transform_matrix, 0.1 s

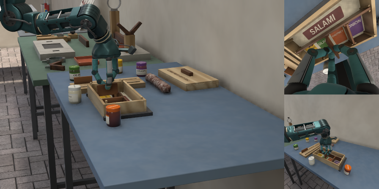R 336 -202 76, -4 -5 -100, -95 -31 5, 0, tips 0 -5 151, 11 7 152, -5 3 151. Base. Camera -299 -1626 491, 46 84 -28, 88 -48 -2
matrix: 0.311 -0.950 -0.038 0.336 -0.950 -0.309 -0.045 -0.202 0.031 0.050 -0.998 0.076; gripper: 0.000; thumb: 0.000 -0.005 0.151; index: 0.011 0.007 0.152; middle: -0.005 0.003 0.151
base: 0.000 0.000 0.000

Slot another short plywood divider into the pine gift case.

matrix: 0.312 -0.949 -0.039 0.337 -0.950 -0.310 -0.045 -0.202 0.031 0.051 -0.998 0.062; gripper: 0.037; thumb: 0.000 0.021 0.130; index: -0.026 -0.015 0.119; middle: 0.027 -0.016 0.119
